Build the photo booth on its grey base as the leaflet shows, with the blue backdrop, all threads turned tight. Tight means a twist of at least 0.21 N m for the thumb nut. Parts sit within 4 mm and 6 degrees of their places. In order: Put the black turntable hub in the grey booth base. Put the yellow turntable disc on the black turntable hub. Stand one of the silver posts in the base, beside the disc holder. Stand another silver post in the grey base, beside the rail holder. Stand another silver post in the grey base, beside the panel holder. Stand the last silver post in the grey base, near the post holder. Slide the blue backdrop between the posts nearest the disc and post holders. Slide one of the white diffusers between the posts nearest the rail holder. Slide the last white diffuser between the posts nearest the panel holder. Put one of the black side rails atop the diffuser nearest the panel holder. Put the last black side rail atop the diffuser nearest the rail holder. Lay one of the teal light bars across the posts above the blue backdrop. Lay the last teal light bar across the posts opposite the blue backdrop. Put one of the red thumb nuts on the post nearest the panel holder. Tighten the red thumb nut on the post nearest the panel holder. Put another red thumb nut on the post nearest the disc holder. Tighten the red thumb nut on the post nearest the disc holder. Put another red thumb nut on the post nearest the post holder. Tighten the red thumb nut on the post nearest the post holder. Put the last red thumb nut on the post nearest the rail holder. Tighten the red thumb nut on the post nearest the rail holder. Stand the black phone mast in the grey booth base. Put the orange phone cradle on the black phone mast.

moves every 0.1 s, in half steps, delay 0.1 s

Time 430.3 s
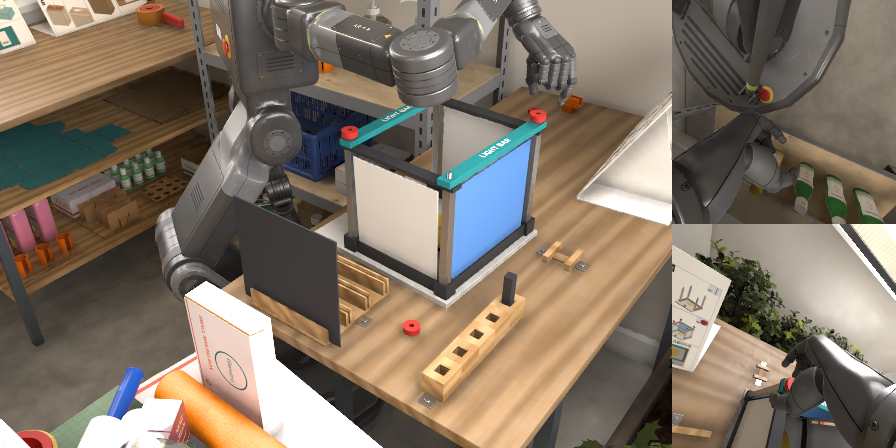C534 R592636551500600500565500424027t515518624i515576625m506543574r490540566l479539560e529602506 L446810701490568573470428563027t515483624i515424626m507456574r490460566l479461559e436683692

R554564582500472500500
R553566584500472500500
R553564584500474498500
R551564584500474498500
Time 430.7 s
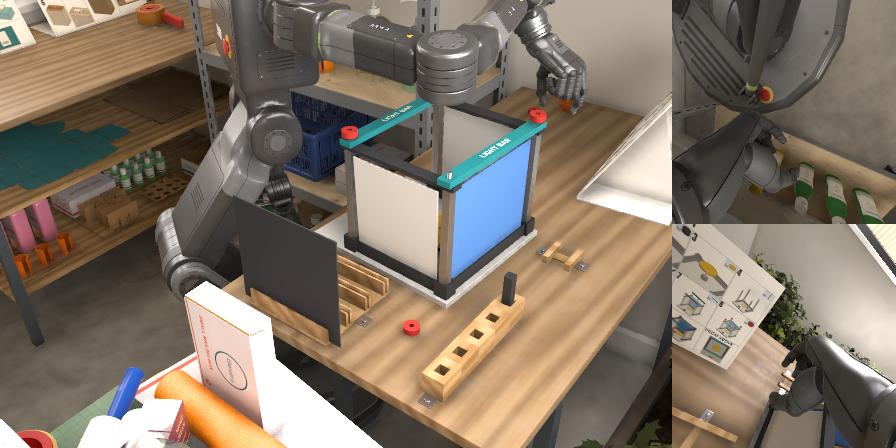C534 R602648567499600500578501438027t515518624i515576625m506543574r490540566l479539560e539606515 L446810701490568573471428563027t515483624i515424626m507456574r490460566l479461559e436683692

R551566584500472498500e541520556
R554566582500472500500
R554564582500472498500
R552564582502474498500
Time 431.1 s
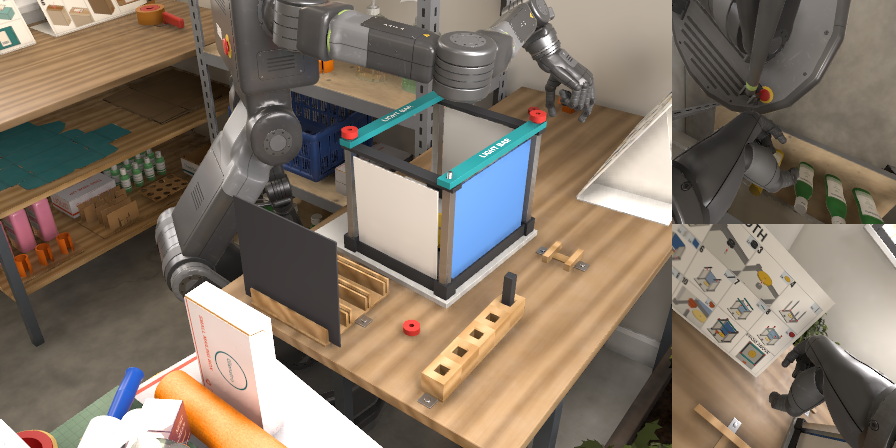C534 R613662583499600499588501453027t515518624i515576625m506543574r490540566l479539560e547610526 L446810701490568573471428563027t515483624i515424626m507456574r490460566l479461559e436683692

R548560577502474498500
R543554568500478500500
R535544553500482498500
R525530540500488498500
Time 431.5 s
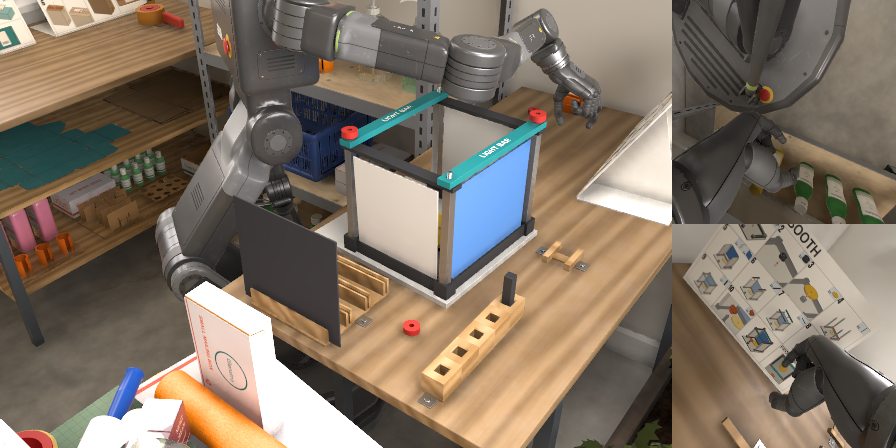C534 R622673597499600500595501469027t515518624i515576625m506543574r490540566l479539560e553616539 L446810701490568573471428563027t515483624i515424626m507456574r490460566l479461559e436683692

R513516520
hold
hold
R500498500502498500500
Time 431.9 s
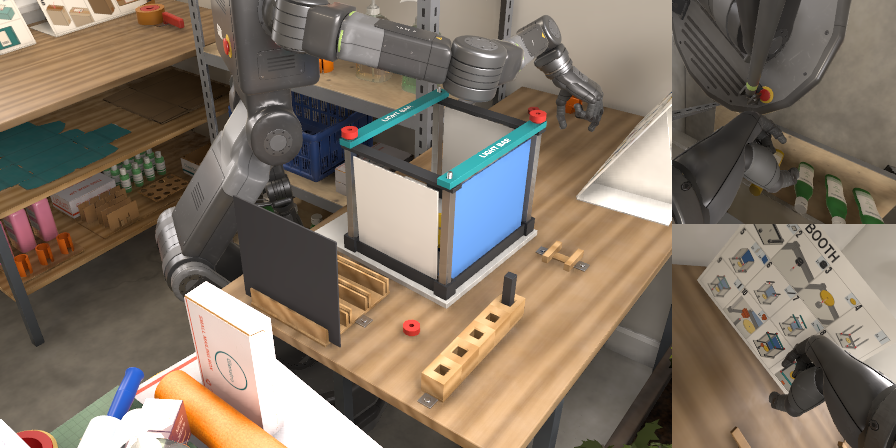C534 R624676601499600500596500472027t515518624i515576625m506543574r490540566l479539560e555618544 L446810701490568573471428563027t515483624i515424626m507456574r490460566l479461559e436683692

hold
hold
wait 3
R498498500
R498498498
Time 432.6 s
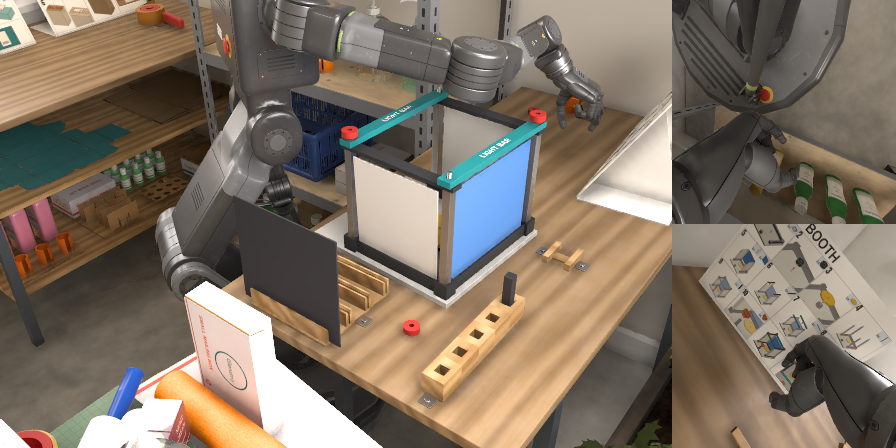C534 R624676601499600500596501473027t515518624i515576625m506543574r490540566l479539560e555618543 L446810701490568573471428563027t515483624i515424626m507456574r490460566l479461559e436683692

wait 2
R500498502
hold
B503502501
B511506502
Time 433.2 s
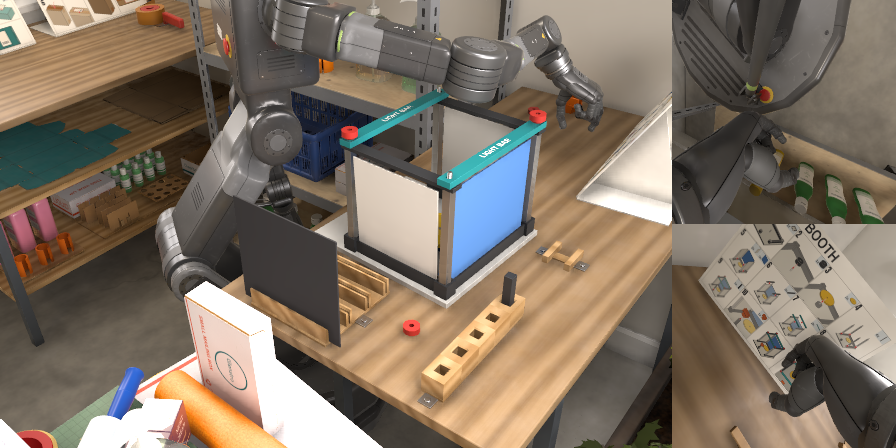C534 R624676601499600500596501473027t515518624i515576625m506543574r490540566l479539560e555618543 L446810701490568573471428563027t515483624i515424626m507456574r490460566l479461559e436683692

B518510503
R505502507498500500500 B518509503
hold
hold
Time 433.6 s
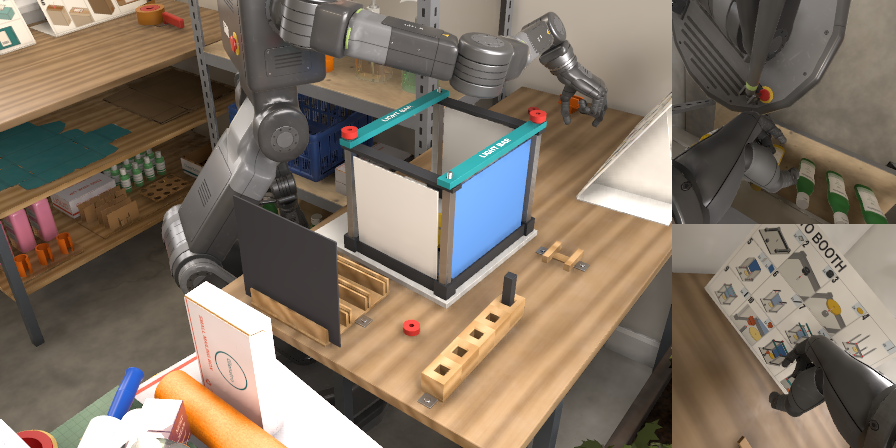C534 R629676607499600500596501474027t515518624i515576625m506543574r490540566l479539560e560618549 L450810706490568573470428563027t515483624i515424626m507456574r490460566l479461559e440683696

hold
hold
hold
hold
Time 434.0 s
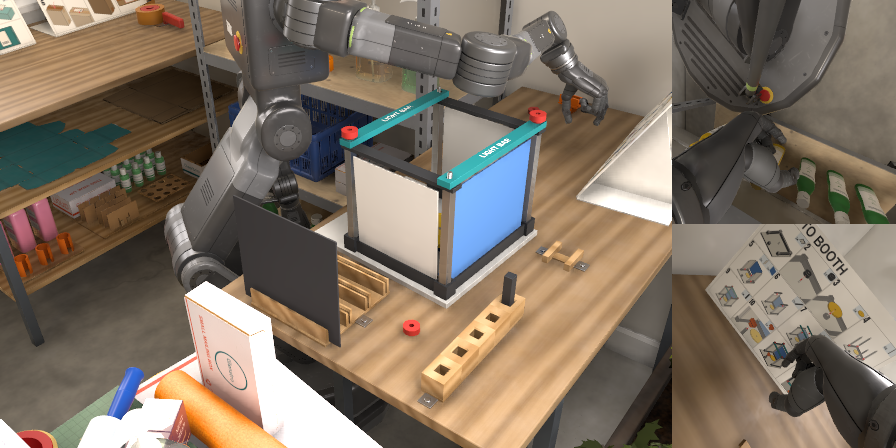C534 R629676606500600500596500474027t515518624i515576625m506543574r490540566l479539560e560618548 L450810706490568573470428562027t515483624i515424626m507456574r490460566l479461559e440683697

hold
hold
hold
R497502526500494500500
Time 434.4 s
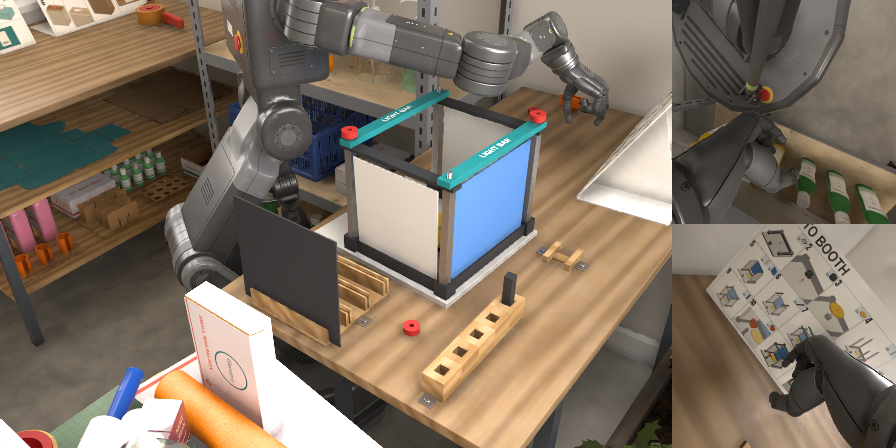C534 R629676607500600500597500474027t515518624i515576625m506543574r490540566l479539560e560618549 L451810706490568573470428563027t515483624i515424626m507456574r490460566l479461559e440683697

R495508556500486500500
R490514589500478500500
R490516604500476500500
R489518614500474500500e514510575
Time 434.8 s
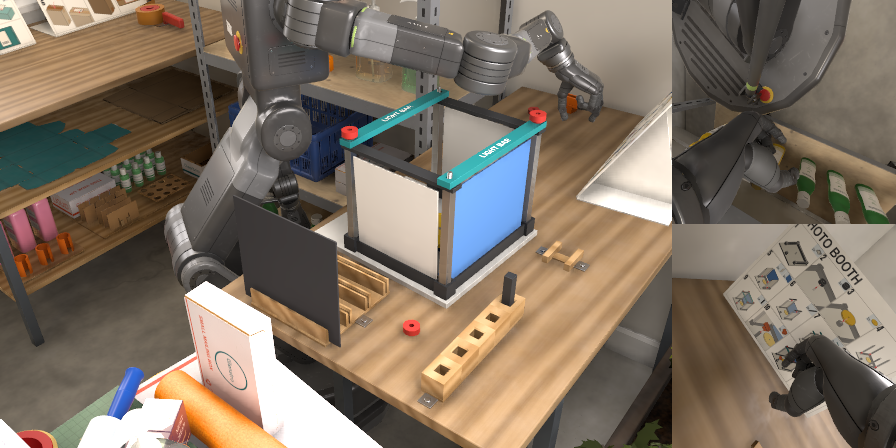C534 R629678616500600500598500482027t515518624i515576625m506543574r490540566l479539560e562620554 L451810706490568573470428563027t515483624i515424626m507456574r490460566l479461559e440683697

R489518614500472500500e512508578
R489516616500472498500e508508580
R487516615500472498500e503512583
R487518613500474498500e499512585
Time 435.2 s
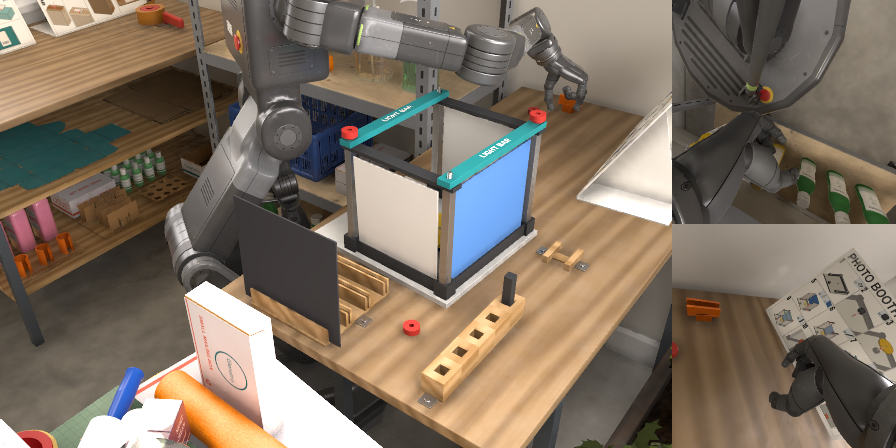C534 R627682639499600500600501500027t515518624i515576625m506543574r490540566l479539560e564622570 L451810706490568573470428563027t515483624i515424626m507456574r490460566l479461559e441683696

R487518613500472500500e494510588
R489518612502472500500e490510593
R489516612502472498500e483508595
R491520602502474498500
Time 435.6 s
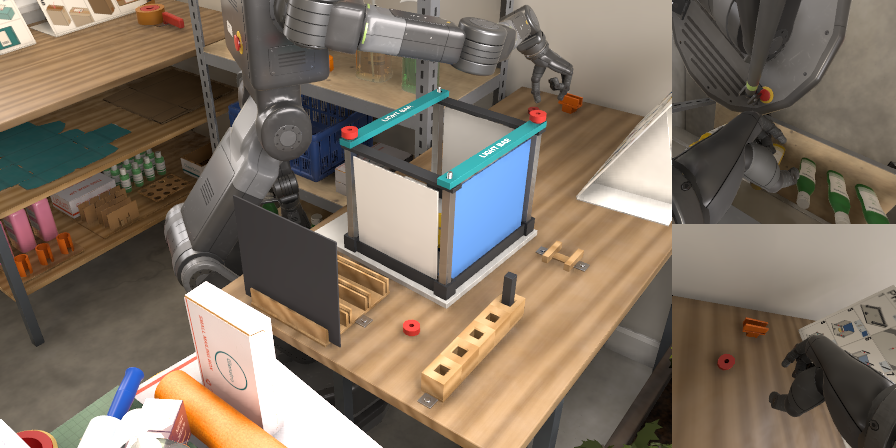C534 R624685661499600499598501519027t515518624i515576625m506543574r490540566l479539560e563624587 L451810706490568573470428563027t515483624i515424626m507456574r490460566l479461559e440683697

R490524587500478498500
R494528558500486500500
R496532530
R501524506
